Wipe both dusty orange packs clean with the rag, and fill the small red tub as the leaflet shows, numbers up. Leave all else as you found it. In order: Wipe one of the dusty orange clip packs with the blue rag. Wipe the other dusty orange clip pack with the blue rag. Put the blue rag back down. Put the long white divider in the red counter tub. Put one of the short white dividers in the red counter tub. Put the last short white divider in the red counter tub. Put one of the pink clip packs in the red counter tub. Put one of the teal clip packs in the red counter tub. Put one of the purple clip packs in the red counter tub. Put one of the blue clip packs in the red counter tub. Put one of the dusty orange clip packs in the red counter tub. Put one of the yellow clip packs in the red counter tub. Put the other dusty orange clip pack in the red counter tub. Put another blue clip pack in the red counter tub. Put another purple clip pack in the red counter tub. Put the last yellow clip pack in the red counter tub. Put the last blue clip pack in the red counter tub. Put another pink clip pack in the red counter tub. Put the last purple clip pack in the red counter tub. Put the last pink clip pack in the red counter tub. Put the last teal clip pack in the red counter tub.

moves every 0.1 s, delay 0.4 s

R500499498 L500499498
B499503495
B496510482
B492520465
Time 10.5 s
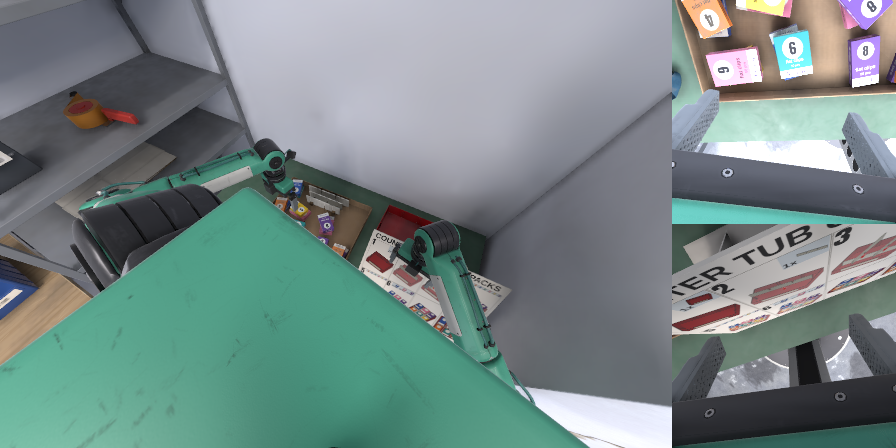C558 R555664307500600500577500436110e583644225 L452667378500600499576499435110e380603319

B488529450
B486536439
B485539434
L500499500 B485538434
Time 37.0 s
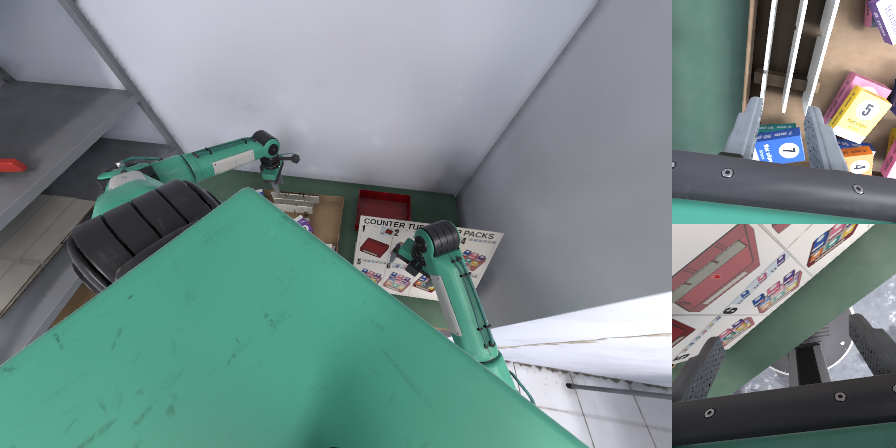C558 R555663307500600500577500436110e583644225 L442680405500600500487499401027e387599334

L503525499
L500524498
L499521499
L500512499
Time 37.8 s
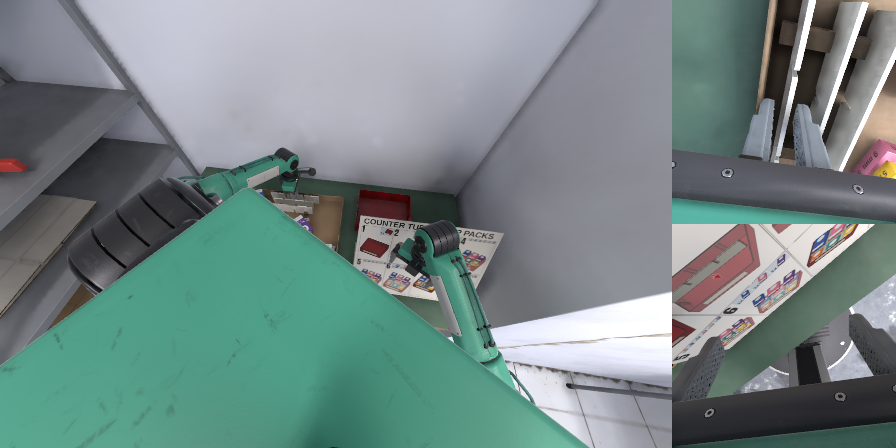C558 R555663307500600500577500436110e583644225 L454701409499600500488500401018e404615335

L500499499500500500482
hold
hold
hold
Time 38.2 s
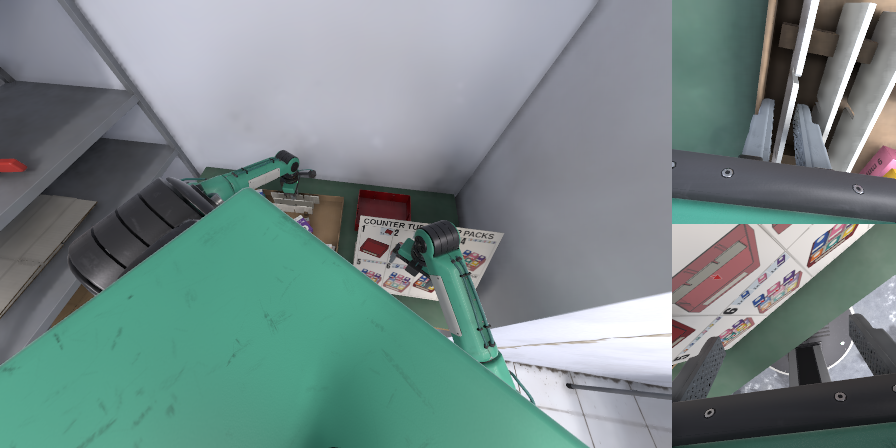C558 R555663307500600500577500436110e583644225 L454703409499600500488500401018e405616335

L500498498
hold
hold
hold
hold
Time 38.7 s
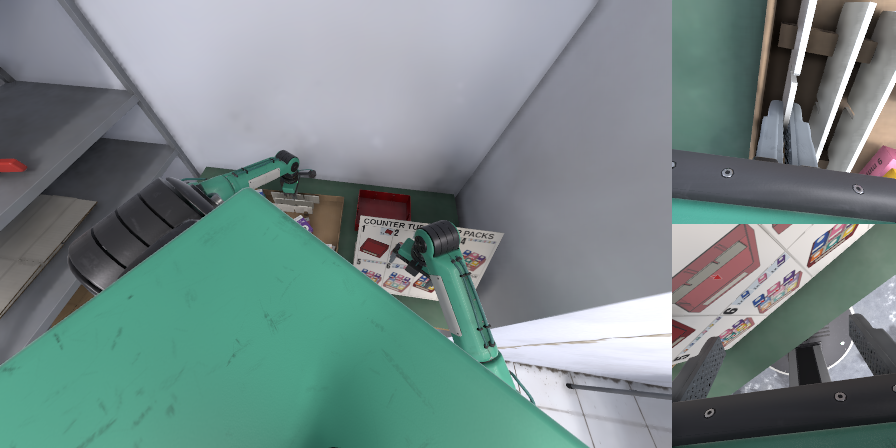C558 R555663307500600500577500436110e583644225 L454703409499600500488500401003e405616335

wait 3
L500488498
L500476498
L500462499
L500455498
L500458498
L500469498
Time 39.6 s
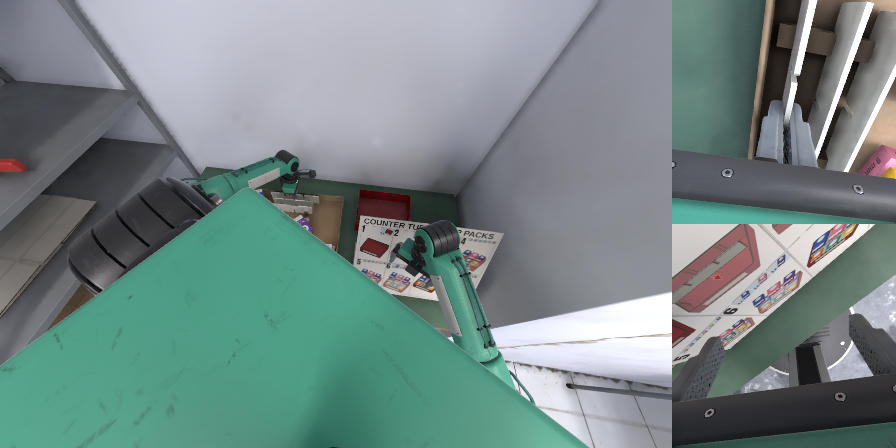C558 R555663307500600500577500436110e583644225 L454702408499600500488500401003e404615335

L500484499
hold
hold
hold
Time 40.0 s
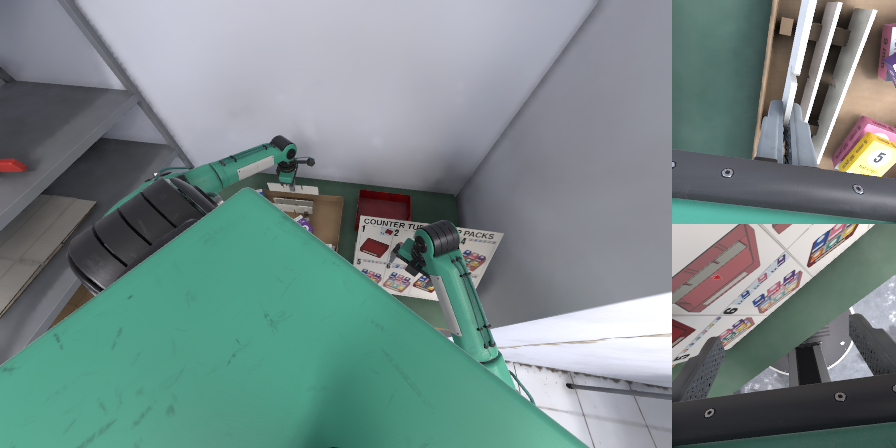C558 R555663307500600500577500436110e583644225 L454685408499600500488500401003e397608337

hold
L511498496
L524499493
L540500490
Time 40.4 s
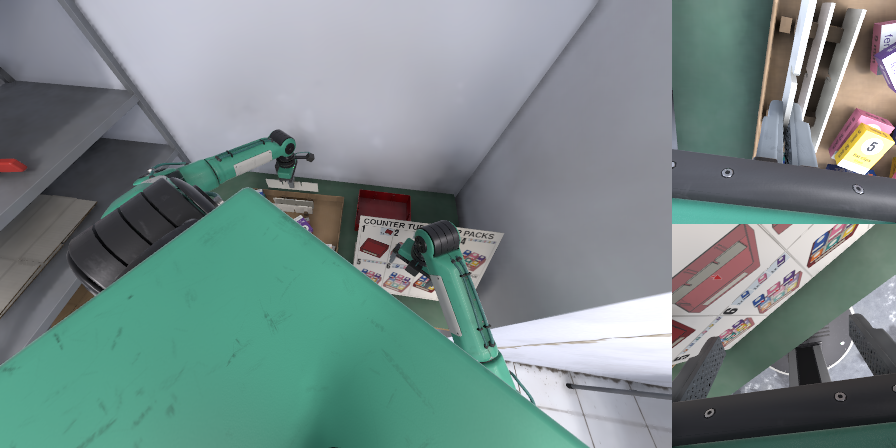C558 R555663307500600500577500436110e583644225 L454682408500600500488500401003e396606337

L552500487
L559499485
L562500484500501499500
L563500484
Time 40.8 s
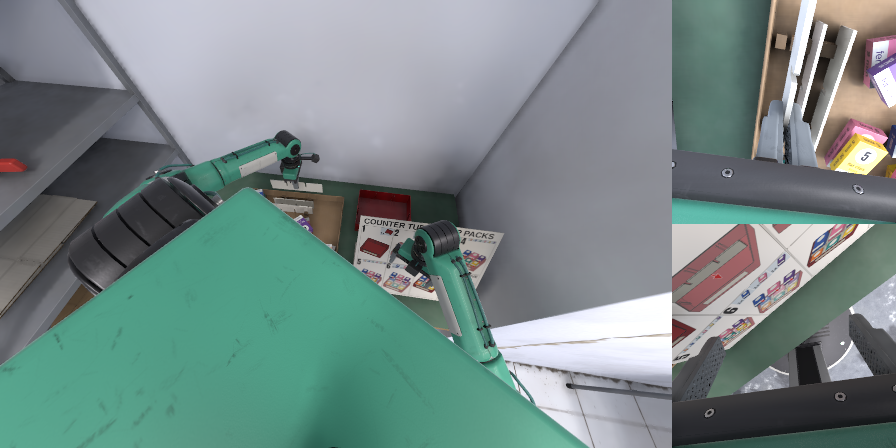C558 R555663307500600500577500436110e583644225 L461682407499600500488500401003e399608338

L562500484
L563500484
L563500485
L563500485
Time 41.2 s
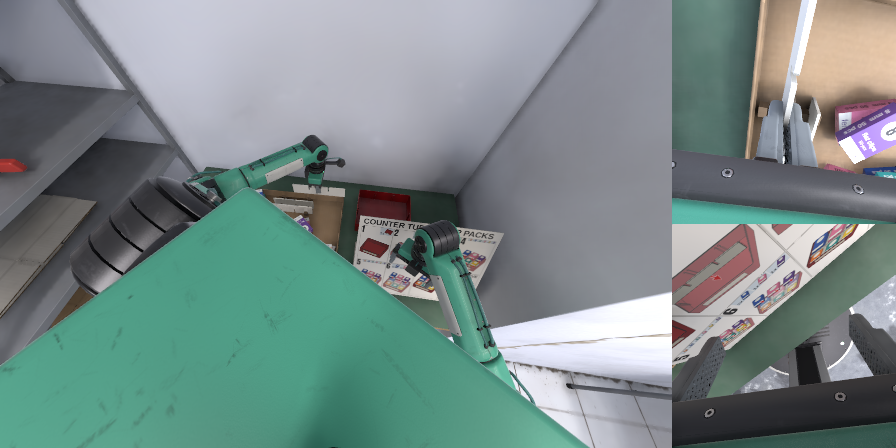C558 R555663307500600500577500436110e582644225 L486682401500600500487500401003e412616340

L564500484
L563500484501501499500
L563500484
L561500485
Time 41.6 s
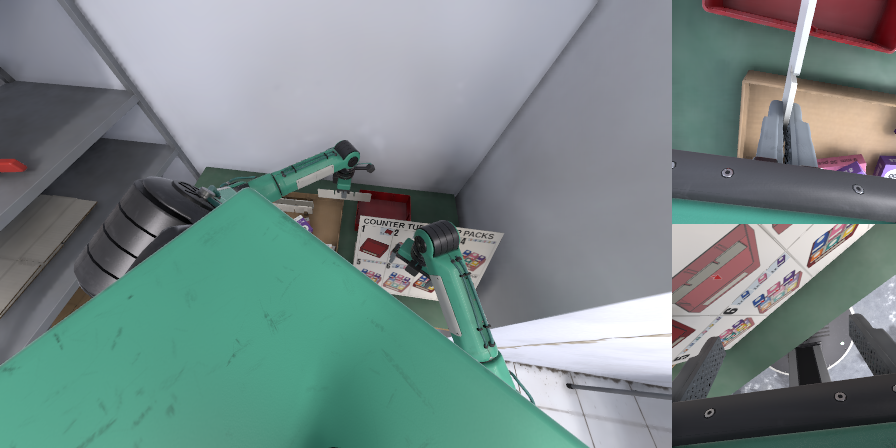C558 R555663307500600500577500436110e582644225 L512683395500600500486500401003e431624343

L557500486
L544499489
L531499491500501500500
L515499495
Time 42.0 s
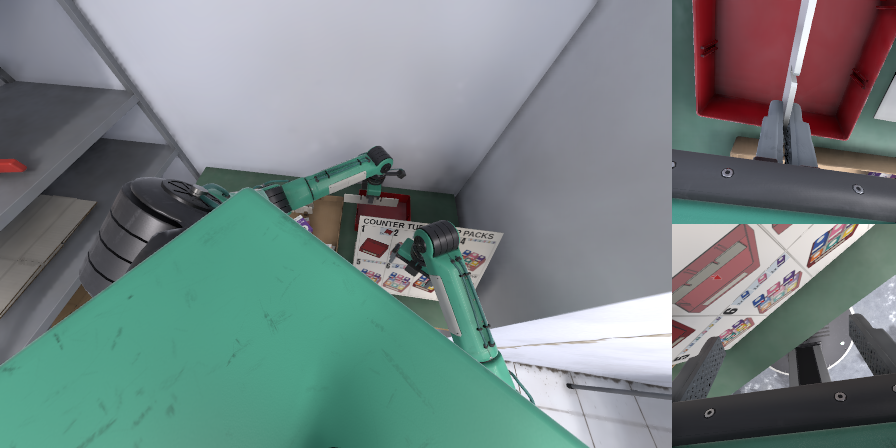C558 R555663307500600500577500436110e582644225 L539683389500600500485500401003e453627343

L505498497
hold
hold
L499499499
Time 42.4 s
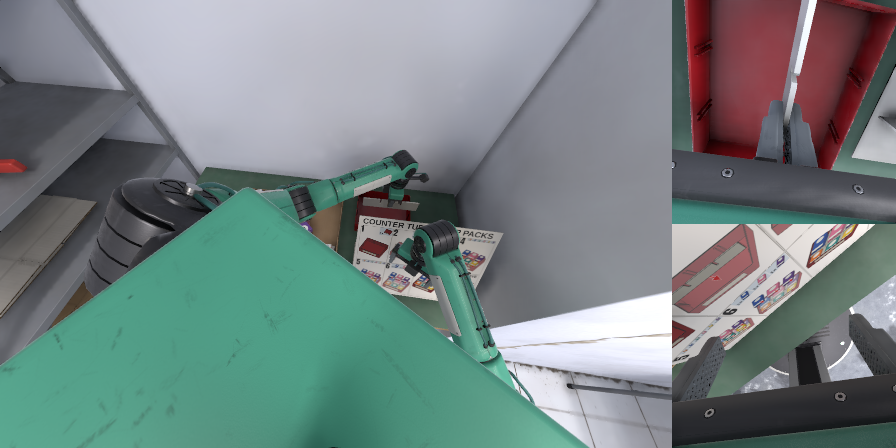C558 R554663307500600500577500436110e582644225 L556683385500600500484500401003e471626342

hold
hold
L499500499
hold
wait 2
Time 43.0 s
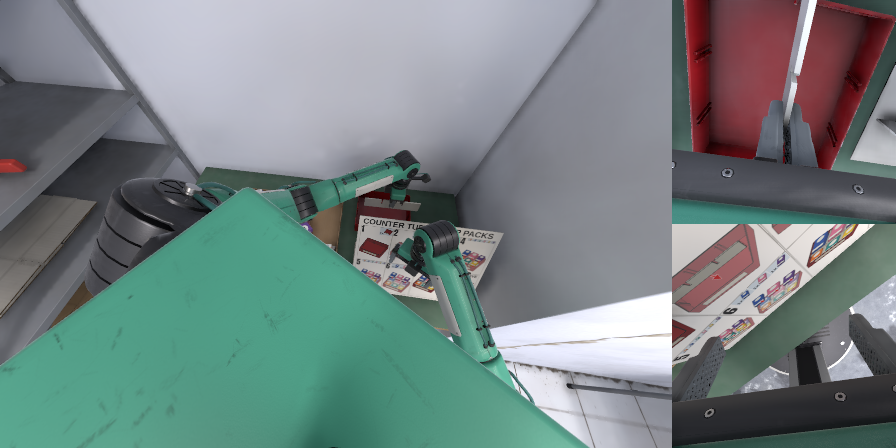C558 R555663307500600500577500436110e582644225 L556683385500600500484500401003e472626342

L489500501493500503500
L480503503488500506500
L481508503488501506500
L489511500492501504500
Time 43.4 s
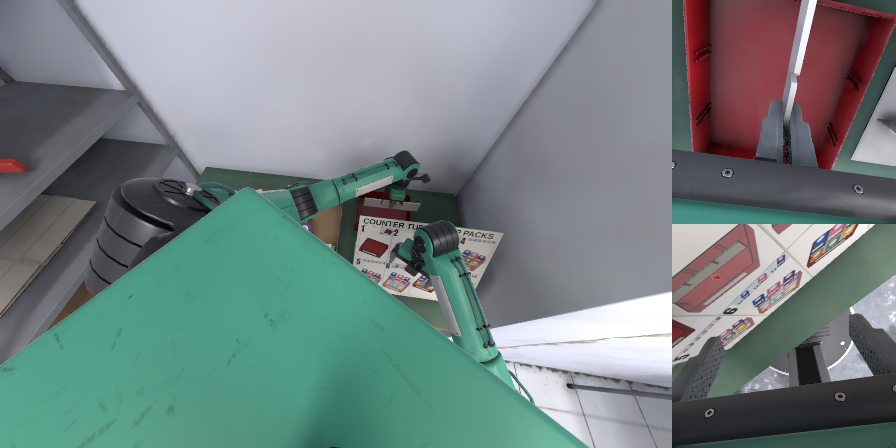C558 R555663307500600500577500436110e582644225 L556684385500600500484500401003e472626342

L499507498
L506502497
L506500497500500499500
L502501499500500497500
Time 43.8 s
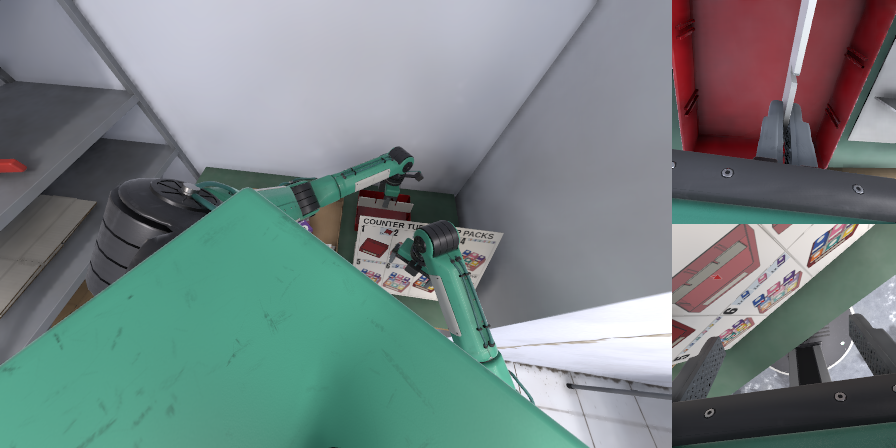C558 R555663307500600500577500436110e582644225 L550686387493599486484485402003e474624344

L500503499500500496500
L499504499
L499504498500500499500
L500503499
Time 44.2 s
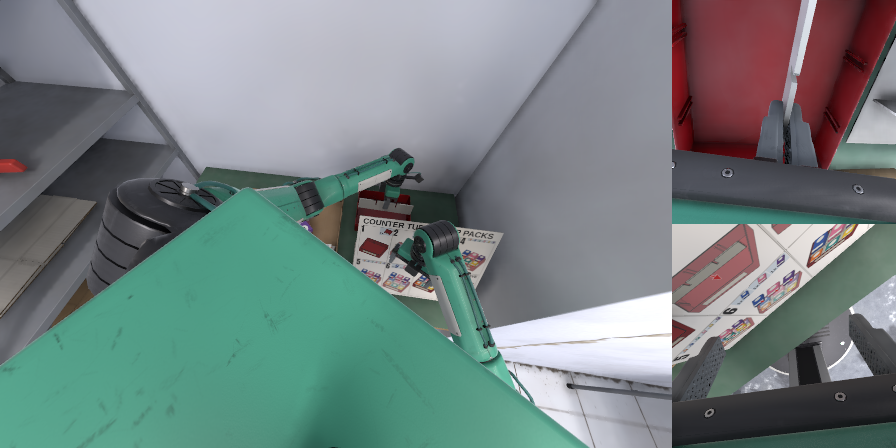C558 R555663307500600500577500436110e582644225 L551688386493598484484483403003e476624344

L500501500
L500500501
L500500501
L500500501
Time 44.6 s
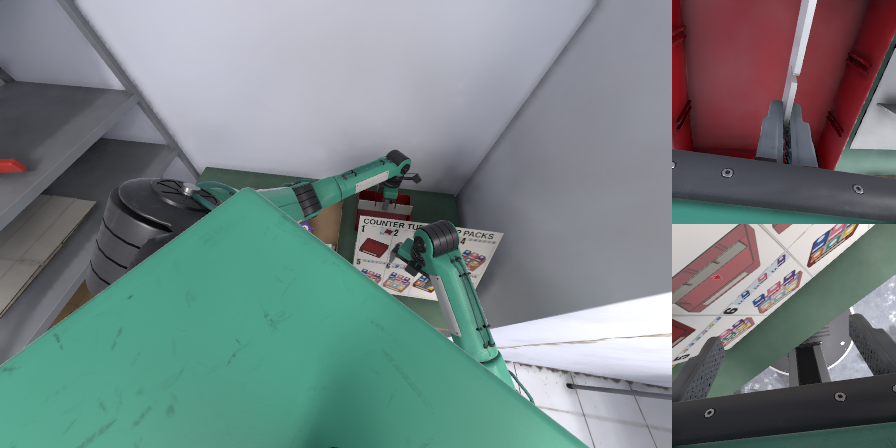C558 R555663307500600500577500436110e582644225 L551690386496599484484483403003e475625343

L500500502501500500500
L500500502503500499500
L500500501506500498500
L499500498508500498500
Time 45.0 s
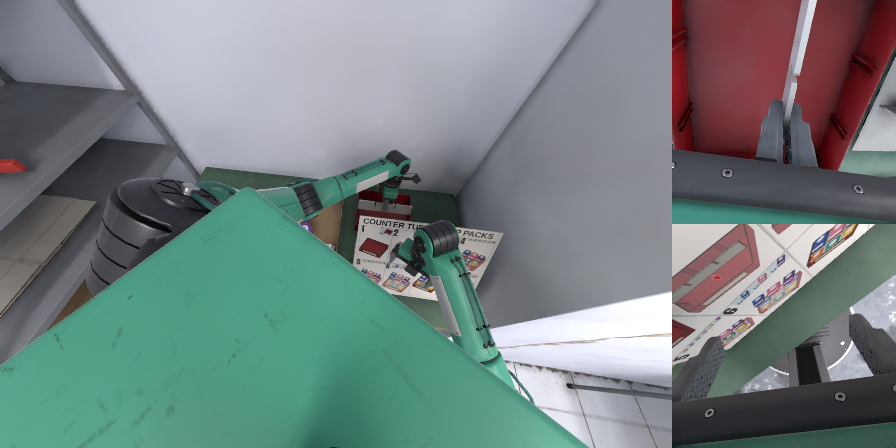C558 R555663307500600500577500436110e582644225 L551691387496599484484483403003e476624343

L499501497509500498500
L499501495508500498500
L499502494506500499500
L499502494504500499500
